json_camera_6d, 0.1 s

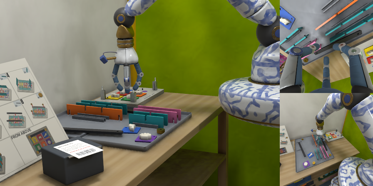R -44 -19 1685, 4 97 23, 0 -23 97, 42, tips 0 -29 146, 25 15 146, -25 15 147. Base. Camera 1286, -4 -97 -24
{"arm": {"position": [-0.044, -0.019, 1.685], "rotation": [-0.999, 0.041, 0.007, -0.003, -0.234, 0.972], "gripper": 0.042, "thumb": [0.000, -0.029, 0.146], "index": [0.025, 0.015, 0.146], "middle": [-0.025, 0.015, 0.147]}, "base": [0.000, 0.000, 0.000]}

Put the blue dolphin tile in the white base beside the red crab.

{"arm": {"position": [-0.039, -0.003, 1.618], "rotation": [-0.999, 0.044, 0.025, 0.014, -0.227, 0.974], "gripper": 0.042, "thumb": [0.000, -0.029, 0.146], "index": [0.025, 0.015, 0.146], "middle": [-0.026, 0.015, 0.147]}, "base": [0.000, 0.000, 0.000]}
